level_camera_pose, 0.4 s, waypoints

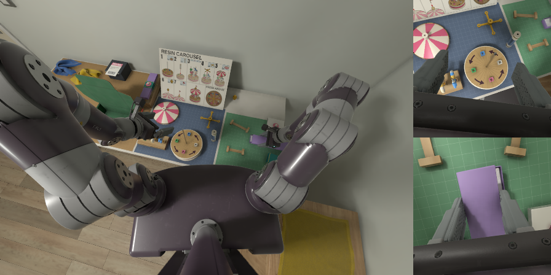R 303 824 362, -31 92 23, 24 -16 96, 50. L -182 566 325, 41 73 54, 78 3 -63, 94. Base. Camera 889, 0 91 42, 100 0 0
R576706340469592523524484596050 L455641331541573554578503437094 B500500500

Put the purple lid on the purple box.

R576710345468592523524484596048 L455642331
